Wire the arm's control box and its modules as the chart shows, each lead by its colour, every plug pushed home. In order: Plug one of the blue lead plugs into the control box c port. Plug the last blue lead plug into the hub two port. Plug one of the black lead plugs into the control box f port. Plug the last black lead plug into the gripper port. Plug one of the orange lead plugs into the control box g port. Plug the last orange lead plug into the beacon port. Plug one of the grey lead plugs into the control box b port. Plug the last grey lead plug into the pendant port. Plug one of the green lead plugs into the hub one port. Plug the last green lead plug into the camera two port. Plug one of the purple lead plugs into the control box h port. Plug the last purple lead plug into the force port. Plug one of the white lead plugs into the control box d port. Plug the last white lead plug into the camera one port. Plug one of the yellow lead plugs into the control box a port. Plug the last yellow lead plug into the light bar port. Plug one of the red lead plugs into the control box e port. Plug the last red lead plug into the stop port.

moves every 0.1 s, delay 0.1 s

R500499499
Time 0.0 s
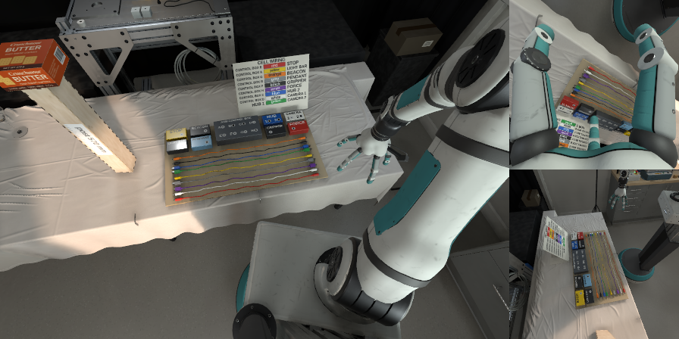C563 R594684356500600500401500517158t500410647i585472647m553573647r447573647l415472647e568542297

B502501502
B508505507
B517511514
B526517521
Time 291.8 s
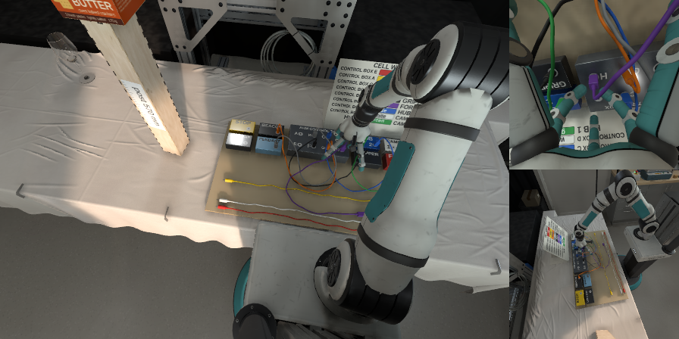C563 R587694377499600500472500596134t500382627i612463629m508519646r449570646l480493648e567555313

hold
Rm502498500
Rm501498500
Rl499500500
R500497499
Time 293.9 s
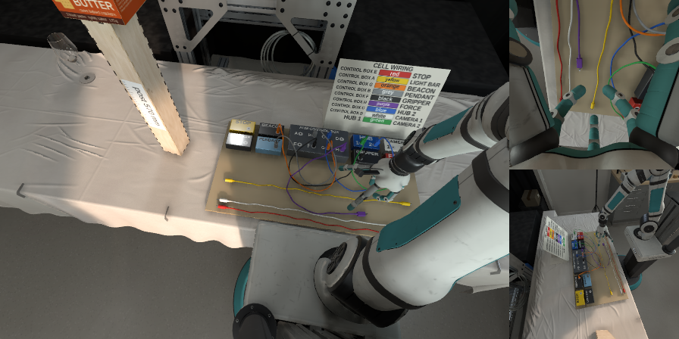C562 R595680322496600500582503557135t500382627i612463629m513518647r449570646l479493647e565533277

R503534483500510500500
R501521489500506500500
R500509494
R500503498
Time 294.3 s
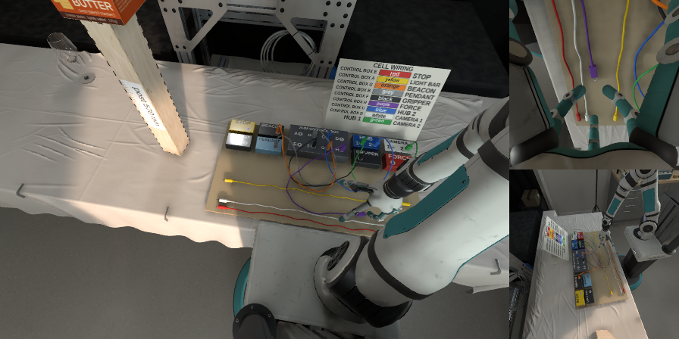C562 R596695314496600500591504541135t500382627i612463629m513518647r449570646l479493647e574538284

hold
hold
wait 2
R500499500
hold
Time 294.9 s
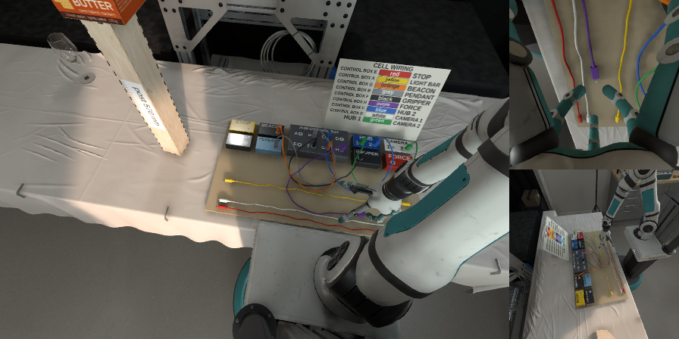C562 R596696313496600500591504541135t500382627i612463629m513518647r449570646l479493647e575538285

R500500500
hold
hold
hold
R500510500500494496500
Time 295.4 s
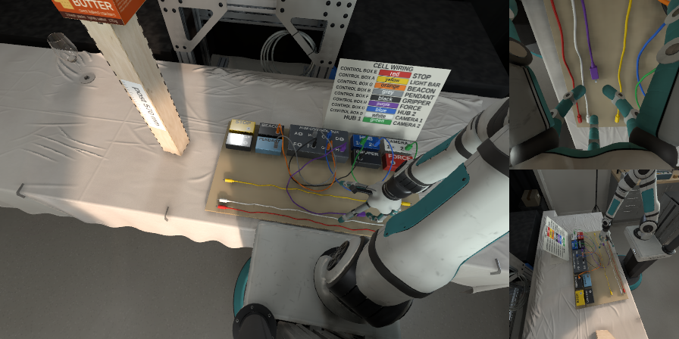C562 R596696314496600500591504541135t500382627i612463629m513518647r449570646l479493647e575539285

R499519501499488492500
R499520501499489494500
R499516501500494497500
R500513500501496498500
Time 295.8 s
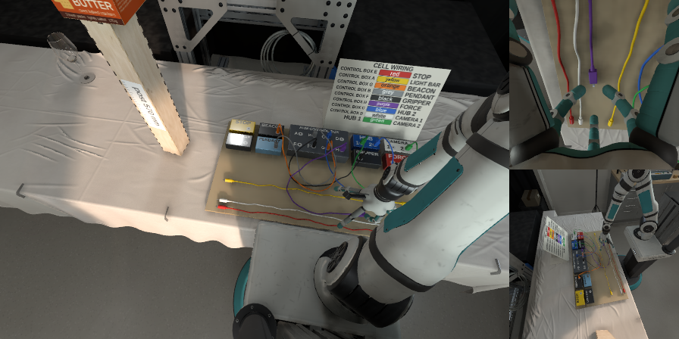C563 R596703314504600499585497553135t500382627i612463629m513518647r449570646l479493647e577542291

R500513500500496497500
R500513500500497498500
R500512500500498499500
R500511499
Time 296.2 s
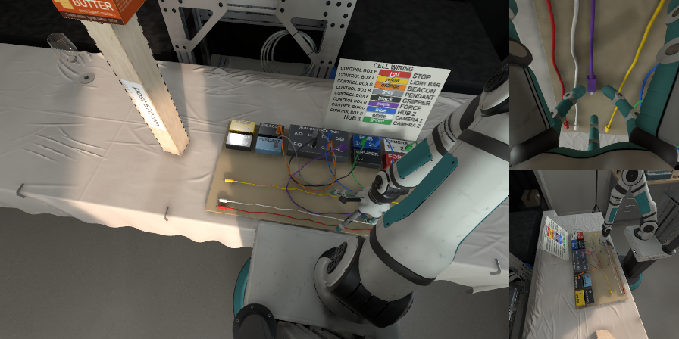C562 R596709314506600499582495557135t500382627i612463629m513518647r449570646l479493647e579546297

R499508499
hold
hold
hold
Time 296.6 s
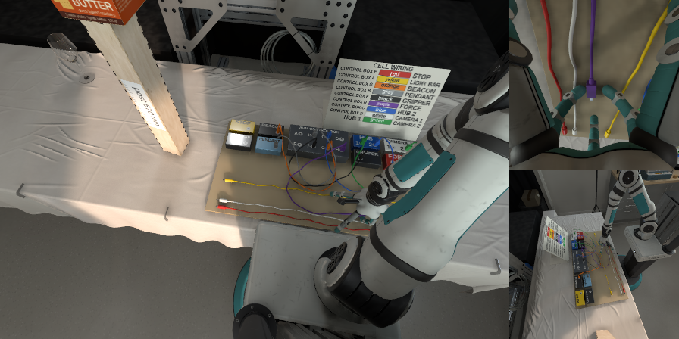C562 R596712314507600499582495557135t500382627i612463629m513518647r449570646l479493647e581549300

Rm498497500r503496500l504501500
Rm494492498r507490503l509503498
Rm492489494r507490503l513504494
Rm492489493r507491502l513504493
Rm492489492l513504492
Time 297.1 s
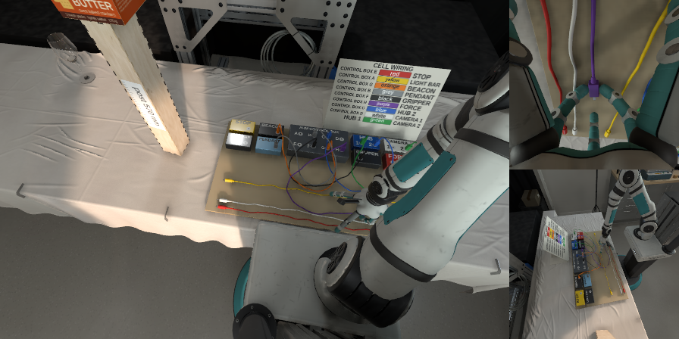C562 R596712314507600499582495557124t500382627i612463629m509512645r455562649l485495645e581549300

Rm490490492r503496500l512506492
Rm490492492r503496499
Rr503496499
Rr503496499
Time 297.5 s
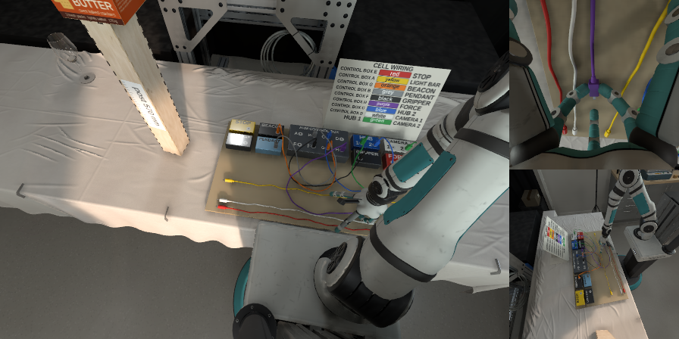C562 R596712314507600499582495557116t500382627i612463629m510509644r461555649l488494644e581549300

Rr503496499
hold
hold
R503495500
R505491502
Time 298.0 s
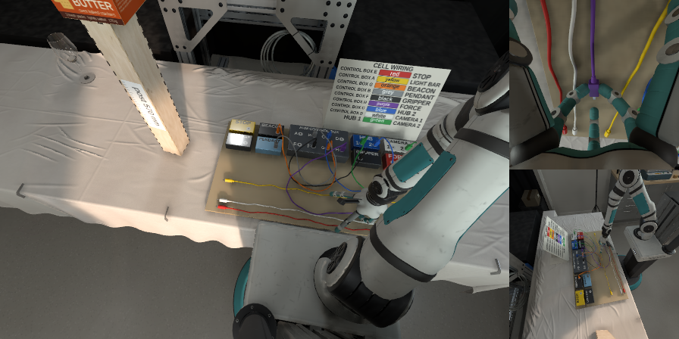C562 R596712314507600499582495557113t500382627i612463629m510509644r464550647l488494644e581549300

R506489503
R506488503
R506487503
R512479508500501501500
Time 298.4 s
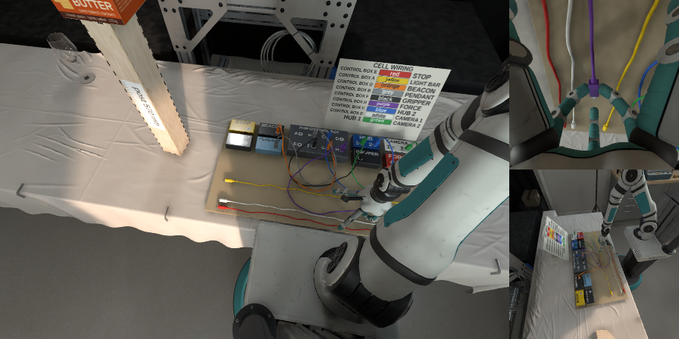C562 R598707316507600499582495557113t500382627i612463629m510509644r464550647l488494644e579545296

R519469513500502501500
R526464518501502501500
R536468524500502502500
R546474531500503502500
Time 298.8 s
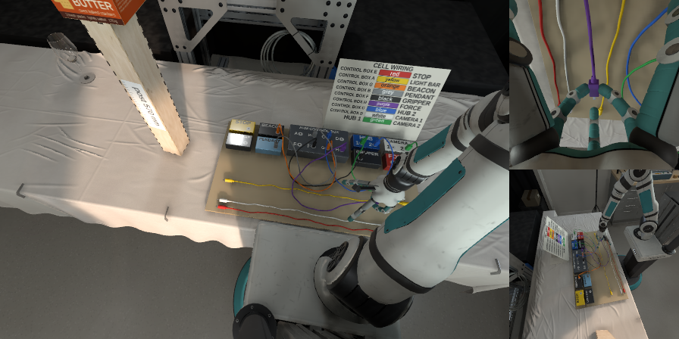C562 R605696321506600500583495555113t500382627i612463629m510509644r464550647l488494644e576541289

R552483534500503502500
R553488535500503502500
R553490535500504502500
R553490534500504502500
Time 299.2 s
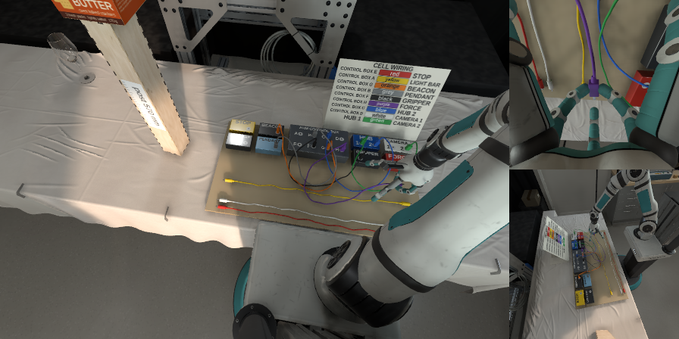C562 R629687337502600499586499551113t500382627i612463629m510509644r464550647l488494644e585546292

R553491534501503502500
R553492534501503502500
R551499535501503502500
R544511532501503501500
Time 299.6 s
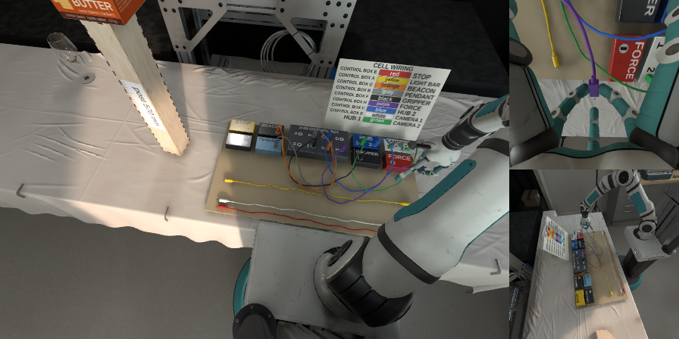C562 R651684352497600500588503547113t500382627i612463629m510509644r464550647l488494644e597559299

R528531522
R511541513
R501535506
R499521503
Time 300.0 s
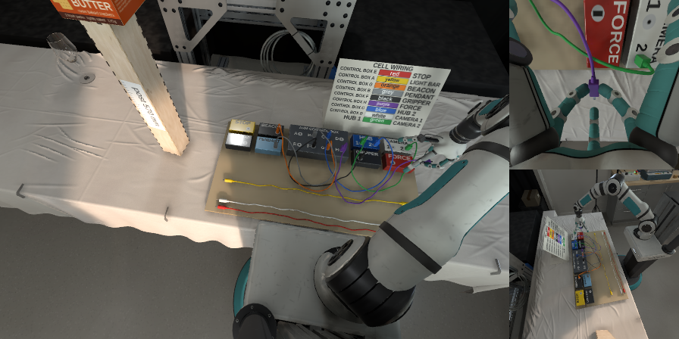C563 R661696360496600500589504545113t500382627i612463629m510509644r464550647l488494644e604572305

R499509500
hold
hold
hold
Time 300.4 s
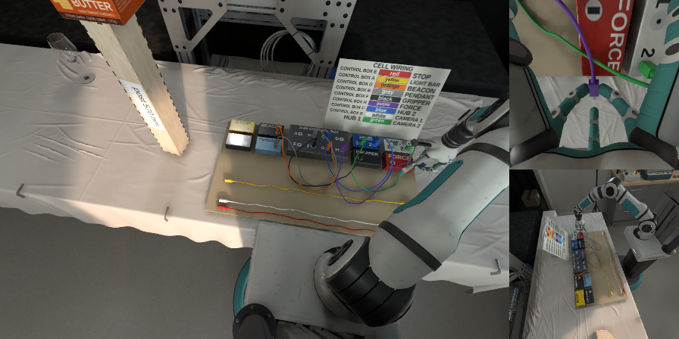C563 R662702361497600500589503545113t500382627i612463629m509509644r464550647l488494644e605575306

hold
hold
R498498499
hold
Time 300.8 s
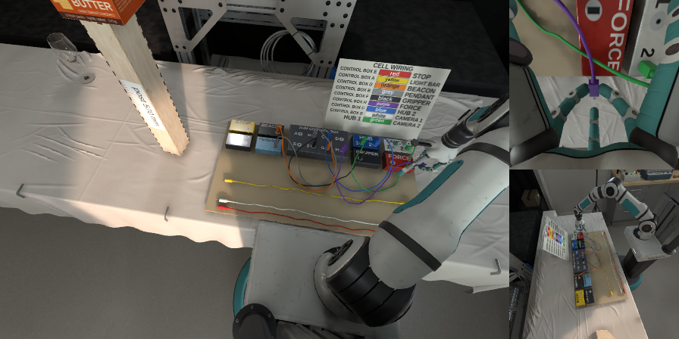C563 R661701361497600501589503545113t500382627i612463629m509509644r464550647l488494644e605575306

hold
hold
R499503499
R499506499500501501500
R499507499
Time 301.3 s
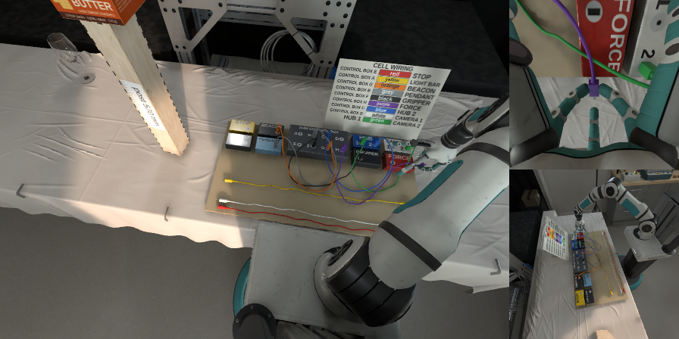C563 R661703361496600500590503544113t500382627i612463629m509509644r464550647l488494644e605576307

R500506499500500500500
R500506499
R499507499
R497508500
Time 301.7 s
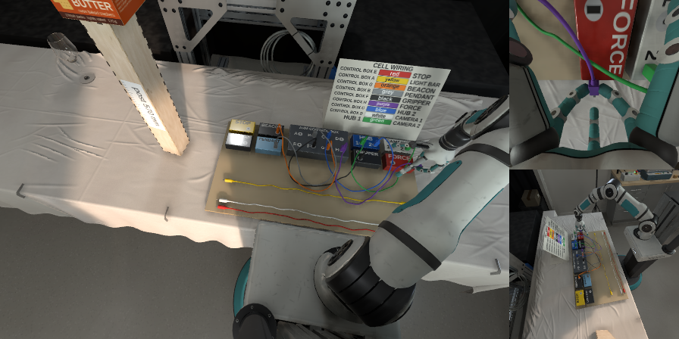C563 R661706361496600500590503544113t500382627i612463629m510509643r464550647l488494644e606578307

R495506500
R494504500
R494503500
R495501500
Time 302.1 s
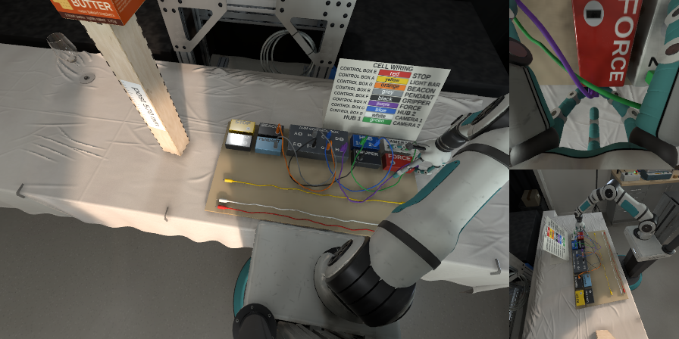C563 R660708361496600500589503544113t500382627i612463629m508510643r464550647l487495644e606578308

R497498498500499500500
R500489492500492499500
R503481485500483497500
R500484480501468495500
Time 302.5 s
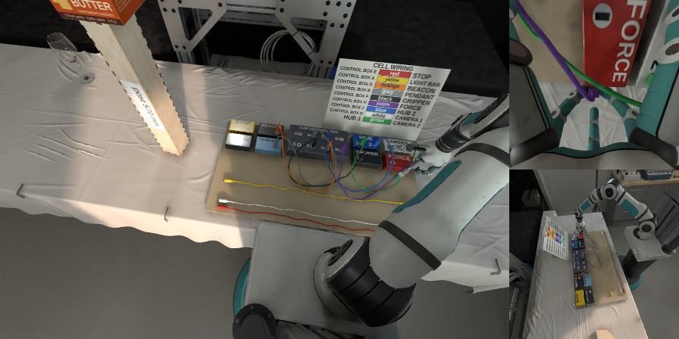C563 R660705358498600500583502555113t500382627i612463629m509511644r464550647l487494644e605574306

R495493479501455494500
R492499480502452494500
R493499482503453494500
R492499487503455495500
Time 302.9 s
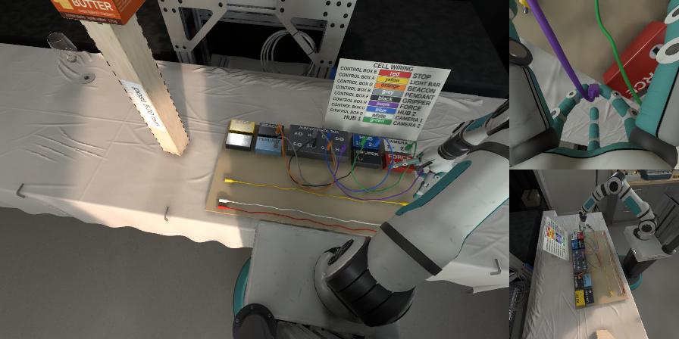C563 R659703351505600504539495592113t500382627i612463629m509510644r464550647l487494644e603568303

R490500493502456497500
R488501498501458499500
R488500502500461500500
R490500505500468500500
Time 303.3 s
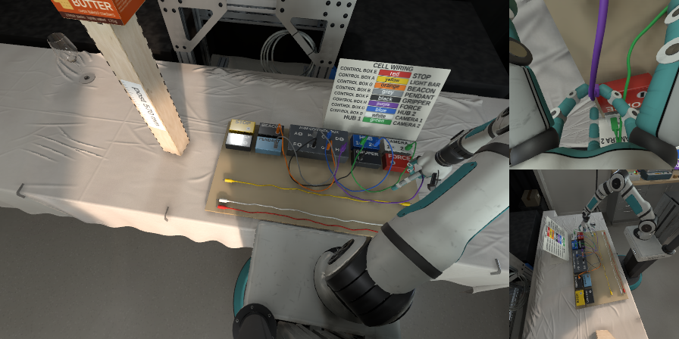C562 R654704349504599510476491597113t500382627i612463629m509510644r464550647l487494644e602564300

R495500506500483500500
R499498506499495501500
R500495507497500501500
R501493508495500501500
